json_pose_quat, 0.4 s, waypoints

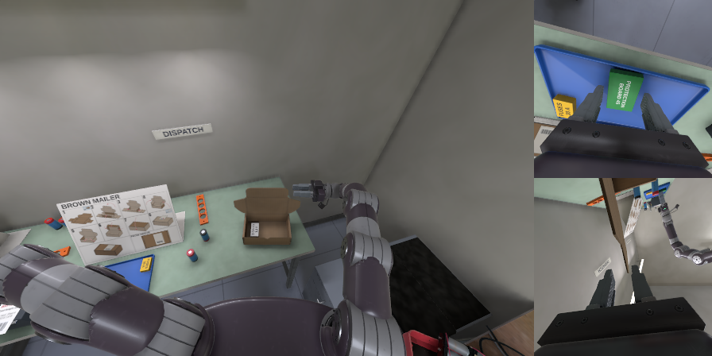R 576 -127 241, 1 100 0, -100 1 6, 31. L 228 628 32, 19 5 -98, -33 95 -1, 67. Base. Camera 25 2 847, 72 0 -69, 1 -100 0
{"right": {"position": [0.576, -0.127, 0.241], "rotation": [0.488, -0.484, 0.517, 0.511], "gripper": 0.031}, "left": {"position": [0.228, 0.628, 0.032], "rotation": [0.101, -0.165, 0.981, 0.011], "gripper": 0.067}, "base": [0.000, 0.000, 0.000]}

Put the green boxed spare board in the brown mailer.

{"right": {"position": [0.577, -0.127, 0.241]}, "left": {"position": [0.228, 0.628, 0.022], "rotation": [0.101, -0.165, 0.981, 0.012]}}
